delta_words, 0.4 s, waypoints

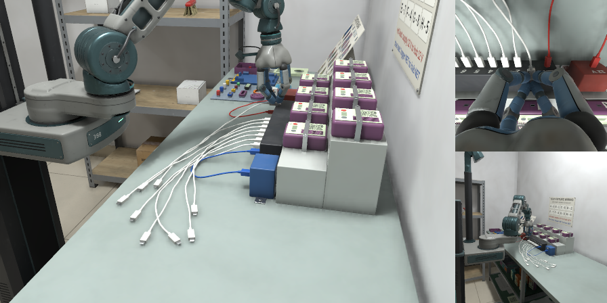R 144 373 1147, 13 99 -4, 85 -9 52, 6, tips 0 -15 157, 17 0 159, 0 9 158, -11 0 157. Base. Camera 1276, 0 44 90, 100 1 0

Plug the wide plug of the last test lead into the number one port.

R right 1 down 5 tipaway 0 close 6t500504498i491500496m500494497r506500497 B500500500
